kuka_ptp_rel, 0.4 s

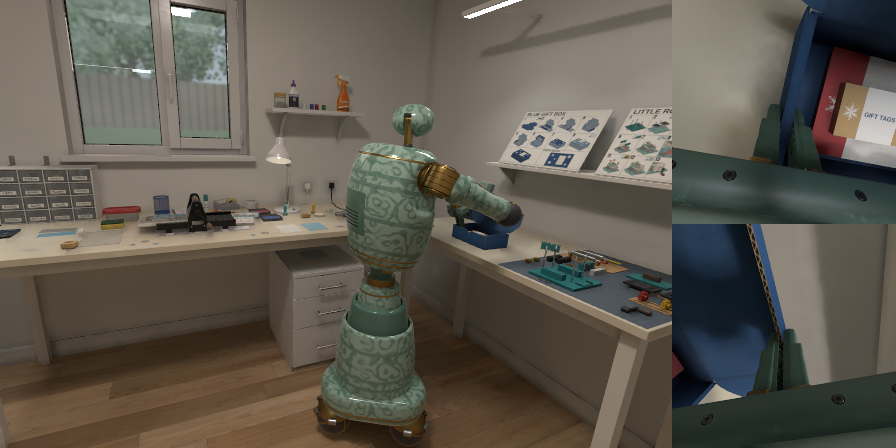R joints 74 12 -76 106 36 -114 23, 592 2 206, 94 1 -34, 34 1 94, 2. L joints 102 32 -112 109 88 -79 108, 515 133 48, 33 1 -94, 2 -100 0, 9. Torso joints 301. Base. Camera -712 -1257 501, 36 90 -26, 93 -36 4

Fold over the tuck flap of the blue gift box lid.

R: PTP_REL {A1 -6.10, A2 -0.89, A3 0.36, A4 10.25, A5 -0.52, A6 -13.78, A7 5.70}
R: GRIP(2.9)
L: PTP_REL {A1 -0.06, A2 -0.02, A3 -0.01, A4 -0.10, A5 -0.03, A6 0.06, A7 -0.08}
L: GRIP(8.1)
